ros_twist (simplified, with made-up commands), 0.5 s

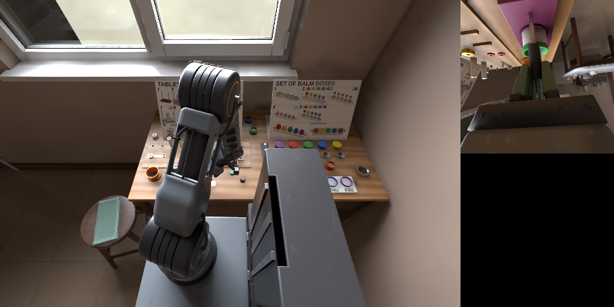R 61 -316 846, 61 6 -79, -11 99 0, 17. Base. Head -89 54. Camera -59 94 1547, 1 -58 -81, -100 -2 0

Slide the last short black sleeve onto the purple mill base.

twist: {linear: {x: -0.001, y: -0.001, z: -0.097}, angular: {x: 0.01, y: -0.07, z: 0.00}}
gripper: {position: 0.014}
cmd_vel: {linear: {x: 0.000, y: 0.000}, angular: {z: 0.000}}
head: {pan: 0.00, tilt: 0.00}
